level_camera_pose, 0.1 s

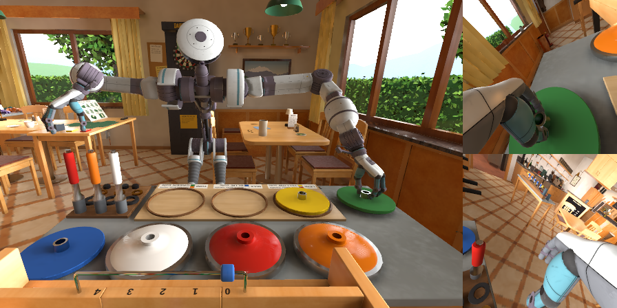R -706 179 947, -1 100 0, -81 0 -59, 84, tips 21 6 153, 30 110 154, 6 110 154. L 608 450 893, 0 100 1, -57 0 82, 28, tips 21 -30 153, 30 -81 155, 5 -77 153. Base. Camera 505, 0 29 96, 100 -1 0
R324545487499600500419500441084t500500500i500500500m500500500 L652612473500600501443500582028t500500500i500500500m500500500 B500500500

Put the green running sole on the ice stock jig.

R323545487500600500419500441083t500500501 L649601473500600501445500583013t503474492i499519493m501505498
